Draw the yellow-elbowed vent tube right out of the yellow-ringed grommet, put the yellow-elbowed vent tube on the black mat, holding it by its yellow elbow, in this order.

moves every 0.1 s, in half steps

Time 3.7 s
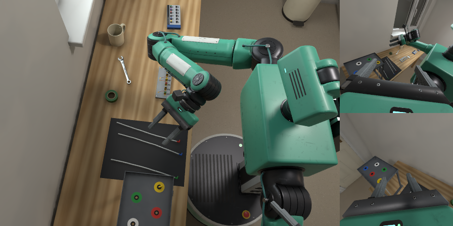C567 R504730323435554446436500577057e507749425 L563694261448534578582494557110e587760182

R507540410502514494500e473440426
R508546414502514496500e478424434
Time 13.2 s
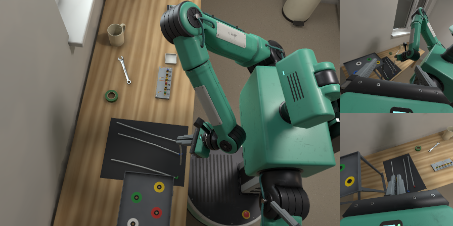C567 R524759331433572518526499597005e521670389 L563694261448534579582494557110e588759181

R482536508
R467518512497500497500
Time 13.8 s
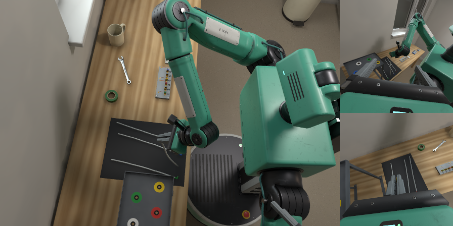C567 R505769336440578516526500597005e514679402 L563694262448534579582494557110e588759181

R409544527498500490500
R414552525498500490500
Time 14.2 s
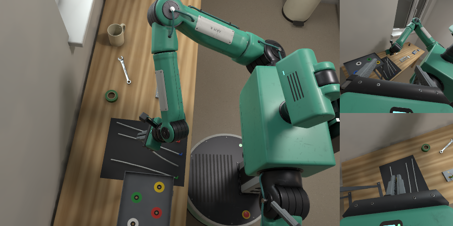C567 R486781341446583515526500597005e510690414 L564694261448534579582494557110e588759181

R431576519496500490500e483554521
R437580517498500490500e481558514
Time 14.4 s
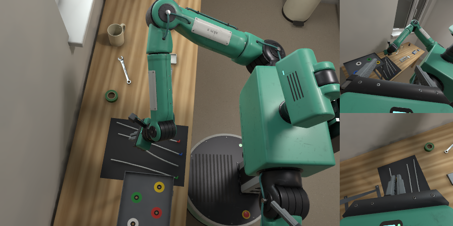C567 R479790343449585514526500596005e508695416 L564694262448534579582494557110e588759181

R443588517497500492500e481564509
R448590515495498491500e483568504
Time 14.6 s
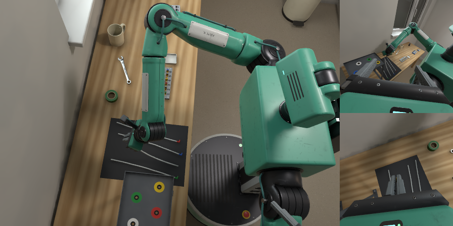C567 R474797344451586514526499596005e506702417 L563694261448534579582494557110e588759181

R449592513496498490500e486566503
R451590514497500492500e487568499
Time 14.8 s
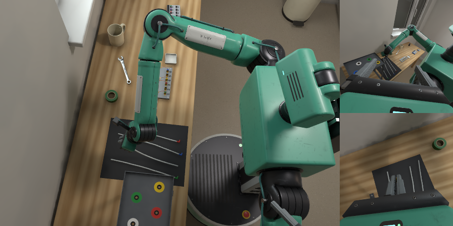C567 R469807346455588512526500597005e505709418 L563694262448534579582494557110e588759181

R456592512497500492500e488570493
R461592510496500494500e490568492
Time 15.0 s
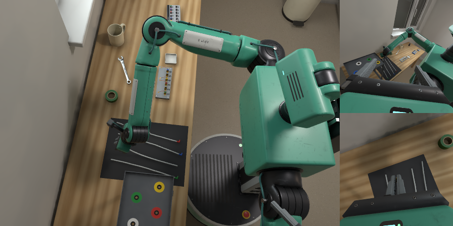C567 R464817347458590512526500597005e503716417 L563694262448534579582494557110e588759181

R471580507497500497500e493560486
R481566505e494550482
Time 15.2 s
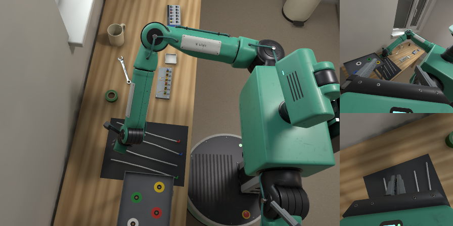C567 R460827348460591511526500597005e503723416 L563694262448534579582494557110e588759181

R488546502
R493534501
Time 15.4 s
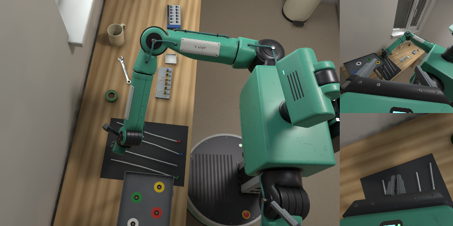C567 R459833348459591511526500597005e502727415 L564694261448534579582494557110e588759181

R497524501
R499512502
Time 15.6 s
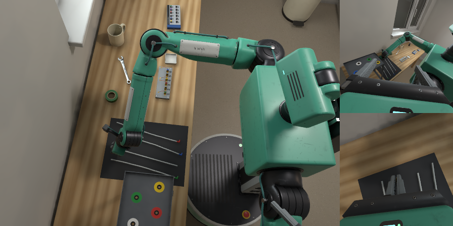C567 R458836348459591511526500597005e502729414 L563694262448534579582494557110e588759181

R502504501
hold
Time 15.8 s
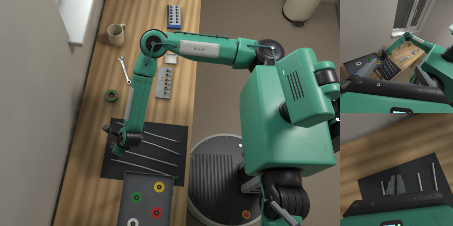C567 R458836348459591511526500597005e502729414 L563694262448534579582494557110e588759181

hold
hold
R502498501500500500529
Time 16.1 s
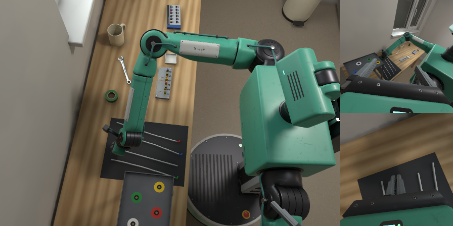C567 R458836348459591511526500597005e502730414 L564694262448534579582494557110e588759181

hold
hold
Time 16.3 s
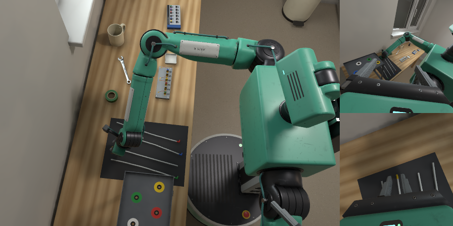C567 R458836348459591511526500597034e502730414 L563694262448534579582494557110e588759181

R501498503
hold
hold
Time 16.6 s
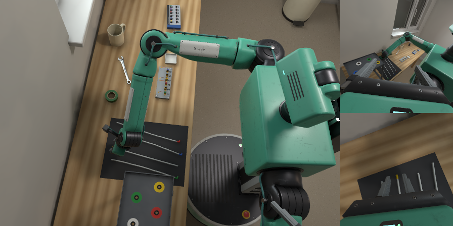C567 R458836348459591511526500597034e502730414 L563694262448534579582494557110e588759181

R504490502
R506478500501500503500
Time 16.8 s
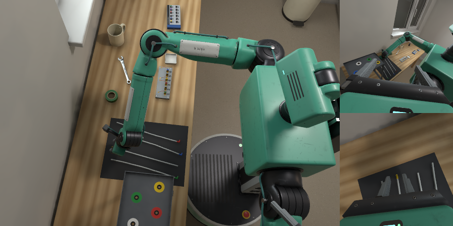C567 R458835348459591511526500597034e502729414 L563694262448534579582494557110e588759181

R509456499502500510500
R511434500504500521500
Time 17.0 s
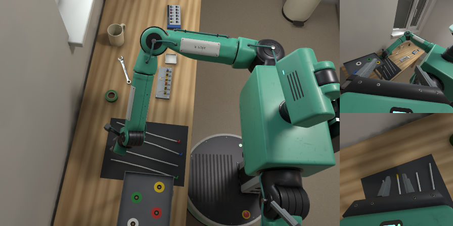C567 R459832348457589512526500597034e502727415 L563694262448534579582494557110e588759181

R515418500507500529500e501446487
R520408498509500534500e502440484
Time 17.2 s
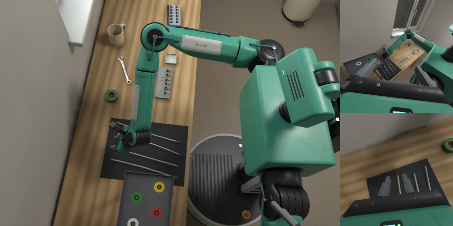C567 R461821348445582514526500597034e502721414 L564694262448534579582494557110e588759181

R526404494511500535500e504442476
R531408493509500534500e505444472
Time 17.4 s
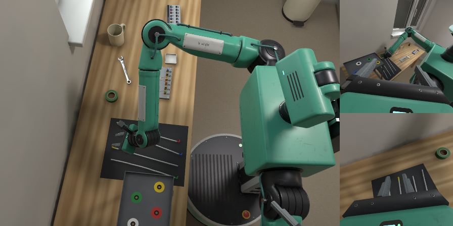C567 R463811347435574517526500597034e503714412 L564694262448534579582494557110e588759181

R528418495508500532500
R523436497507500525500
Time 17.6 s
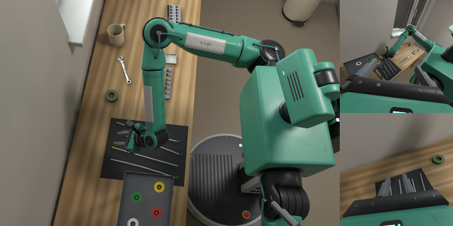C567 R466802346427566519525500597034e504709410 L564694261448534579582494557110e588759181

R516460498505502515500
R508482501
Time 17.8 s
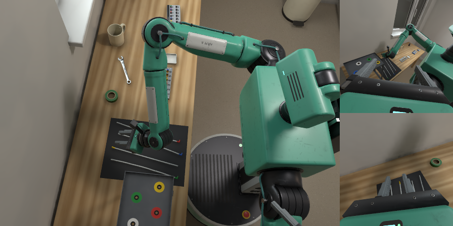C567 R467799346424562520526500597034e504706408 L564694261448534579582494557110e588759181

hold
R501498503
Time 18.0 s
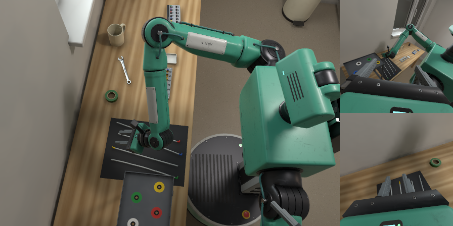C567 R467799346424562520526500597034e504706408 L563694262448534579582494557110e588759181

hold
hold
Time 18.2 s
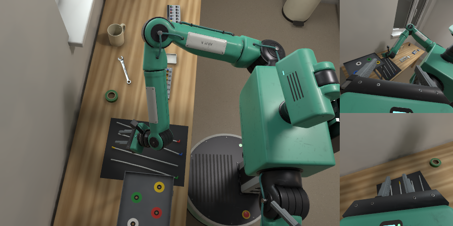C567 R467799346425562520526500597034e504706408 L563694262448534579582494557110e588759181

hold
hold
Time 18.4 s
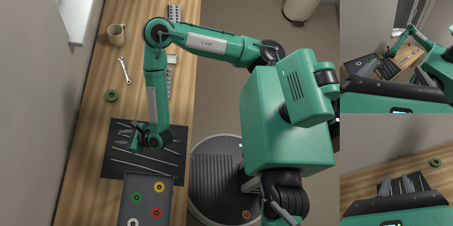C567 R467799346425562520526500597034e504706408 L564694262448534579582494557110e588759181

hold
hold
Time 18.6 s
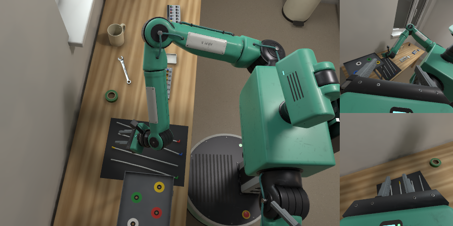C567 R467799346425562520526500597034e504706408 L563694262448534579582494557110e588759181

done
